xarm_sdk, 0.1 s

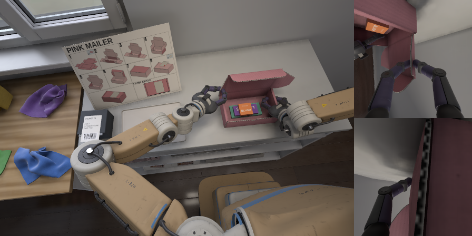R 488 -99 783, 80 -4 -60, -2 99 -10, 3, tips 0 -8 145, 0 12 144. L 485 133 911, 62 -66 -42, 73 68 1, 0, tips 0 6 145, 0 -8 146. Base. Camera 108 282 1559, 40 4 -91, -9 -99 -8
right.set_servo_cartesian([487.9, -99.3, 783.4, -170.7, 52.8, -171.2])
right.set_gripper_position(21)
right.move_thumb(0.0, -8.1, 144.8)
right.move_index(0.0, 11.6, 144.0)
left.set_servo_cartesian([485.5, 133.2, 910.6, 179.2, 65.3, 132.3])
left.set_gripper_position(0)
left.move_thumb(0.0, 6.4, 145.4)
left.move_index(0.0, -7.9, 146.0)
base.move(0.0, 0.0, 0.0)

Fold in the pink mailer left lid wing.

right.set_servo_cartesian([488.3, -99.9, 776.4, -169.3, 54.5, -170.6])
right.set_gripper_position(0)
right.move_thumb(0.0, 10.9, 134.6)
right.move_index(0.0, -13.7, 130.7)
left.set_servo_cartesian([493.0, 145.5, 910.1, 179.4, 65.4, 122.9])
left.set_gripper_position(1)
left.move_thumb(0.0, 7.6, 145.2)
left.move_index(0.0, -8.0, 145.7)
